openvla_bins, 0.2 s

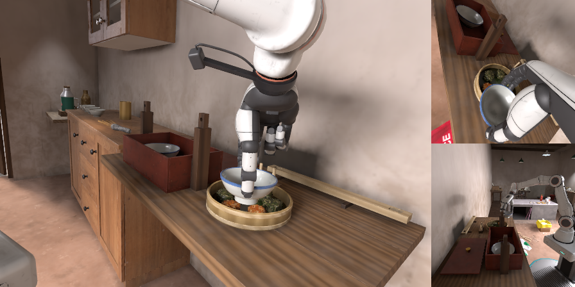R 64 62 498, -7 97 22, 12 -21 97, 105, tips 21 4 177, 33 130 178, 8 131 178, -14 61 79, -31 59 72. Base. Camera 307, 8 -97 -22

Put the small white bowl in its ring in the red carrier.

99 110 145 127 131 129 169 128 128 128 128 128 128 128 128 128 128 128 128 128 128 128 128 128 128
